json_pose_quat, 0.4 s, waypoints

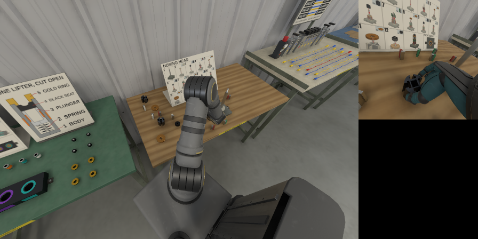R 274 -402 34, 42 16 -89, 36 -93 0, 28, tips 12 10 104, 14 65 105, 5 37 57. Base. Camera -9 104 731, 42 -43 -80, -72 -70 0
{"arm": {"position": [0.274, -0.402, 0.034], "rotation": [0.044, -0.956, -0.176, -0.229], "gripper": 0.028, "thumb": [0.012, 0.010, 0.104], "index": [0.014, 0.065, 0.105], "middle": [0.005, 0.037, 0.057]}, "base": [0.000, 0.000, 0.000]}

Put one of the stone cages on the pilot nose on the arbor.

{"arm": {"position": [0.273, -0.407, 0.121], "rotation": [0.043, -0.956, -0.176, -0.230], "gripper": 0.013, "thumb": [0.015, 0.033, 0.100], "index": [0.016, 0.043, 0.100], "middle": [0.005, 0.037, 0.055]}}
